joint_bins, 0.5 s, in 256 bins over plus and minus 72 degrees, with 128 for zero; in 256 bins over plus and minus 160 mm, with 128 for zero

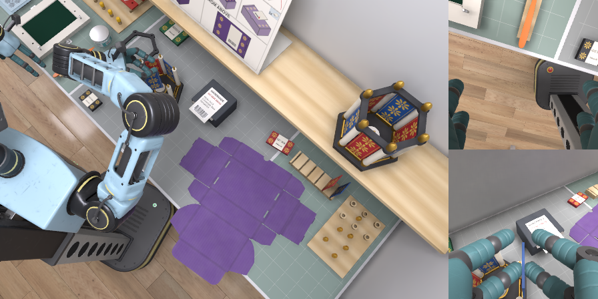R joints 130 12 -108 109 -94 109 41, 457 -99 282, 56 -58 -59, -72 -70 0, 16, tips 19 -16 131, 19 16 131, -19 8 129, -19 -8 129. L joints 12 92 7 133 -75 102 -45, 326 323 189, 0 0 -100, 0 -100 0, 112, tips 19 66 131, 19 -66 131, -19 -66 131, -19 66 131. Torso joints 632. Base. Camera 121 -524 1154, 25 13 -96, 47 -88 0

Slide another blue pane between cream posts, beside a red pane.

128 129 128 129 128 128 128 36 128 128 128 128 128 128 128 128 128 128 128 128 128 128 128 128 128 128 128 255 128 128 128 128 128 128 128 128 128 128 128 128 128 128 128 128
